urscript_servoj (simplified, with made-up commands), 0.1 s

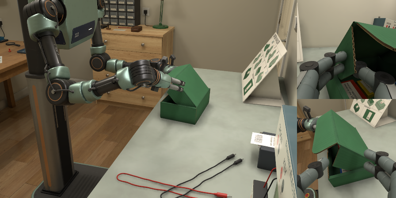R joints 23 25 91 84 -85 34, 579 -186 178, 28 85 -44, 94 -34 -6, 58, tips 0 -38 146, 12 37 147, -12 37 147. L joints 0 -5 95 81 -36 11, 609 75 120, 81 -58 3, -58 -81 8, 0, tips 0 9 146, 12 -8 146, -12 -10 147. Torso joints 732. Base. Camera 775 -1270 601, -24 88 -41, 97 26 0
right: servoj([0.4096, 0.4400, 1.5887, 1.4635, -1.4915, 0.5903])
right: rq_move(137)
right: set_thumb([0.000, -0.038, 0.146])
right: set_index([0.012, 0.037, 0.147])
right: set_middle([-0.012, 0.037, 0.147])
left: servoj([0.0011, -0.0827, 1.6655, 1.4185, -0.6280, 0.1912])
left: rq_move(254)
left: set_thumb([0.000, 0.009, 0.146])
left: set_index([0.012, -0.008, 0.146])
left: set_middle([-0.012, -0.010, 0.147])
set_torso([0.732])
set_base([0.000, 0.000, 0.0000])

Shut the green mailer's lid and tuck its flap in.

right: servoj([0.6581, 0.3176, 1.3587, 1.3261, -1.8200, 0.5361])
right: rq_move(121)
right: set_thumb([0.000, -0.042, 0.146])
right: set_index([0.012, 0.041, 0.147])
right: set_middle([-0.012, 0.041, 0.147])
left: servoj([0.0027, -0.0796, 1.6597, 1.4246, -0.6335, 0.1881])
left: rq_move(255)
left: set_thumb([0.000, -0.002, 0.141])
left: set_index([0.012, -0.001, 0.144])
left: set_middle([-0.012, 0.000, 0.143])
set_base([0.000, 0.000, 0.0003])
